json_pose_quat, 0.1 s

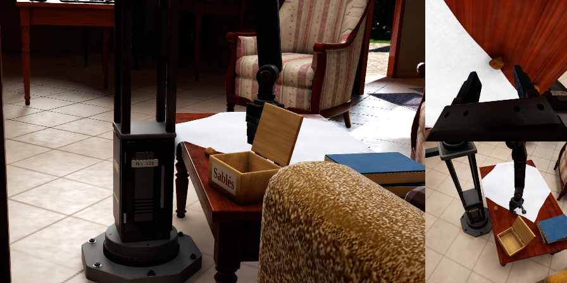R 256 293 71, 0 0 -100, 26 -97 0, 64. Camera 1801 -364 513, -92 30 -26, 30 95 5
{"arm": {"position": [0.256, 0.293, 0.071], "rotation": [0.000, -0.992, -0.130, -0.001], "gripper": 0.064}}

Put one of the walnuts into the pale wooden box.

{"arm": {"position": [0.257, 0.292, 0.062]}}
